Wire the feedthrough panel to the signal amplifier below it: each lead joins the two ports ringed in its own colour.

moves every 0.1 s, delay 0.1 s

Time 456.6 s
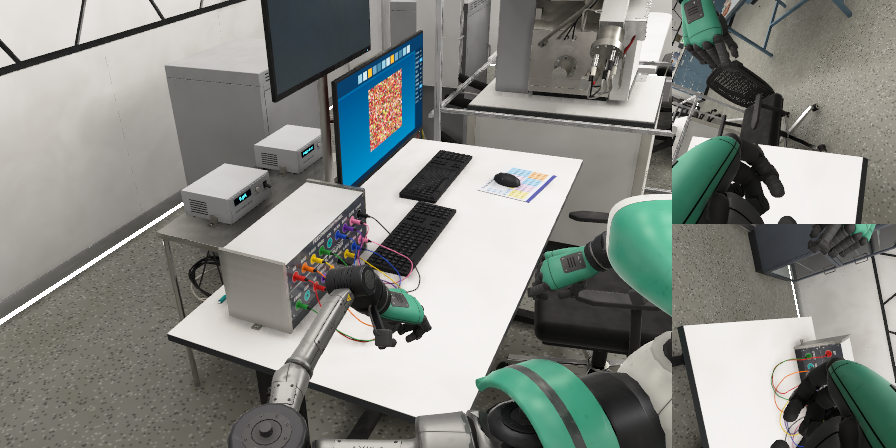C529 R594686504499588548400500496008t518531606i518564608m507544574r490540566l479539560e701651465 L519687478490596528405500467008t518470606i518436608m506457574r490460566l478461560e473648381

B496514491
B497510493
B498506496
hold
B501502499
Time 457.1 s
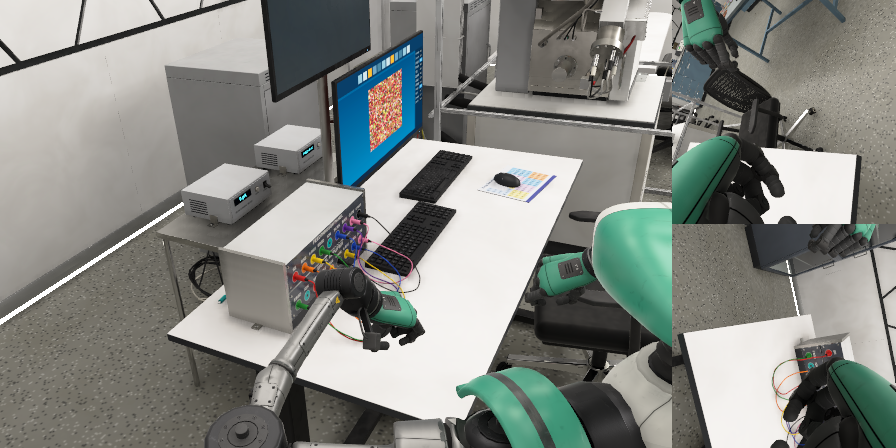C529 R592686500500588548400501499008t518531606i518564608m507544574r490540566l479539560e698651458 L516687476491596528404500470008t518470606i518436608m506457574r490460566l478461560e467648381

B502505497
B504510495
B506515494
B509519492
B510523490
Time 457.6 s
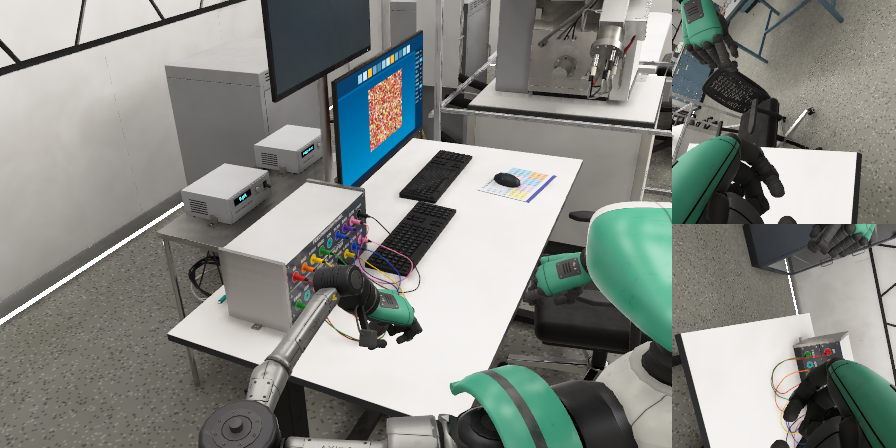C529 R591686501500588548400500501008t518531606i518564608m507544574r490540566l479539560e695651457 L515687477491596528404499472008t518470606i518436608m506457574r490460566l478461560e463648383

B512527487
B514531486
B516535484
B518538483
B519542481
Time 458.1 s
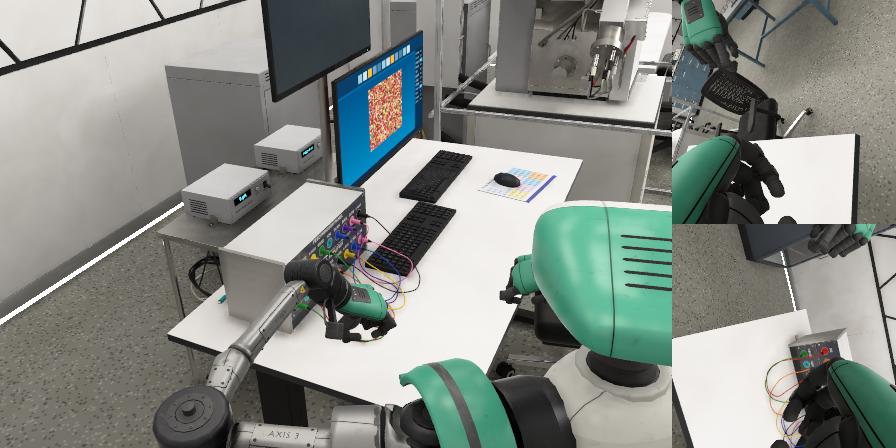C529 R580686503503588548400500505008t518531606i518564608m507544574r490540566l479539560e682651454 L503687483492596528403499476008t518470606i518436608m506457574r490460566l478461560e447648391

B521545479
B523549477
B524552476
B525555475
B527557474
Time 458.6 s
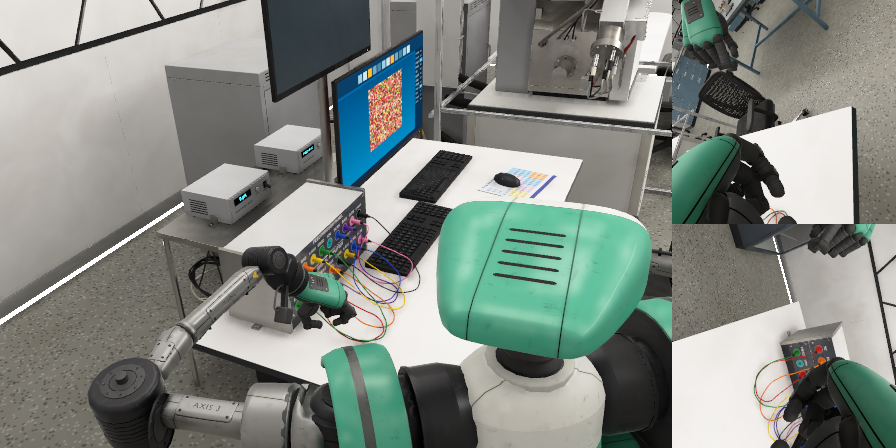C529 R563686508506588548401500513008t518531606i518564608m507544574r490540566l479539560e661651451 L484687494495596529401499484008t518470606i518436608m506457574r490460566l478461560e421648407

B528560473
B529562471
B530564470
B531566470
B532567469
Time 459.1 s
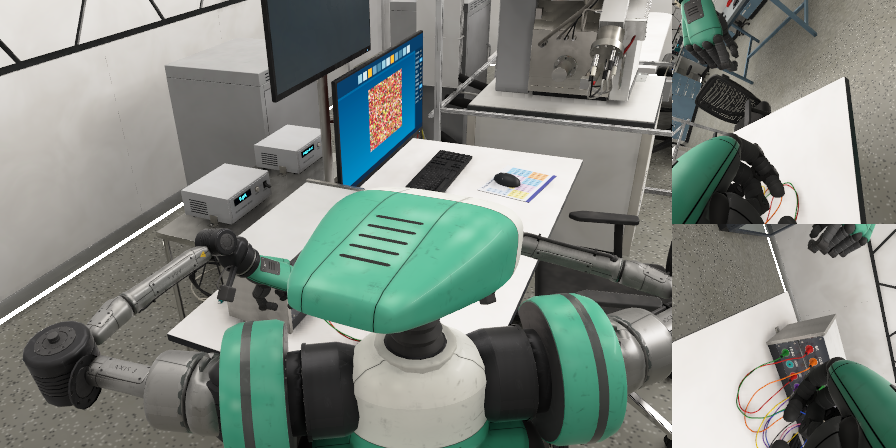C529 R541686516511588547403500523008t518531606i518564608m507544574r490540566l479539560e632651450 L461687510498596529400499494008t518470606i518436608m506457574r490460566l478461560e390648430

B533568468
B533569468
B533571468
B533571468
B534571467
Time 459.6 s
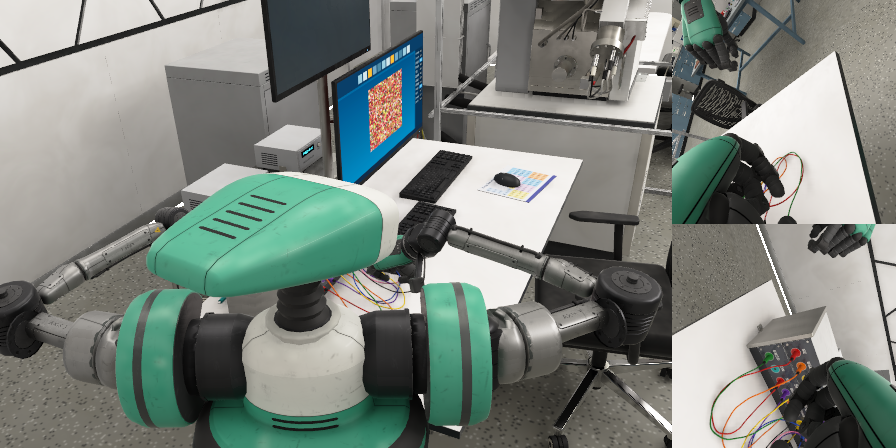C529 R517686528517588545406500534008t518531606i518564608m507544574r490540566l479539560e600651452 L437687532501596529400499505008t518470606i518436608m506457574r490460566l478461560e357648460

B534570467
B534570467
B533570468
B532569469
B532568469
